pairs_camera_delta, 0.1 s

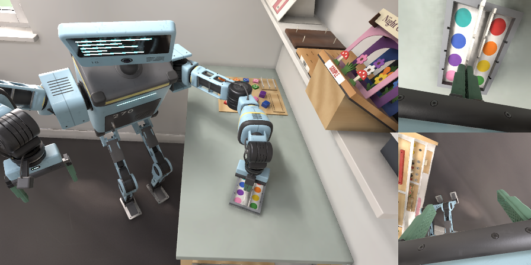R -398 144 662, -5 72 70, -83 36 -43, 110. L 185 211 948, -5 71 70, 93 28 -23, 2. Base. Camera 856, 5 -72 -70

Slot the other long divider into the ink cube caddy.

R: position x=+0 y=+0 z=+0 | L: position x=-1 y=+1 z=+2 grip=-2 | base forward=+0 left=+0 turn_left=+0.0
